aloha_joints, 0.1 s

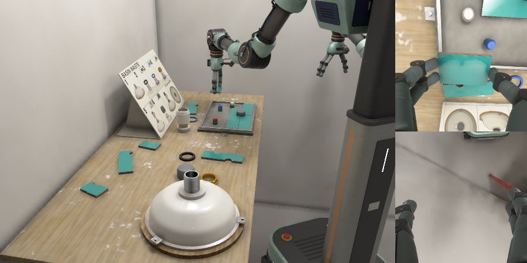R joints 6 0 109 0 -115 -90, 432 -237 154, 0 0 -100, 0 100 0, 126, tips 0 -75 146, 12 74 147, -12 74 147. L joints 24 11 73 10 -98 -33, 544 323 105, 0 0 -100, -86 50 1, 68, tips 0 47 145, 12 -39 146, -12 -38 146. Torso joints 831. Base. Camera -942 918 643, 85 -29 -43, -32 -95 -1
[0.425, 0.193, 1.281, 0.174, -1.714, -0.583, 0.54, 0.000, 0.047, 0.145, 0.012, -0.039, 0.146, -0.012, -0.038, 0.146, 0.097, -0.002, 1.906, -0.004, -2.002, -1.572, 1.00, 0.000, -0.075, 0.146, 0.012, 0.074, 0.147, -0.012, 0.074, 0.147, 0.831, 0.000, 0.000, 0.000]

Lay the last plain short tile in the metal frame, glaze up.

[0.405, 0.198, 1.278, 0.202, -1.663, -0.582, 0.42, 0.000, 0.033, 0.144, 0.012, -0.027, 0.144, -0.012, -0.025, 0.144, 0.096, -0.002, 1.906, -0.003, -2.001, -1.572, 1.00, 0.000, -0.075, 0.146, 0.012, 0.074, 0.147, -0.012, 0.074, 0.147, 0.831, 0.000, 0.000, 0.000]
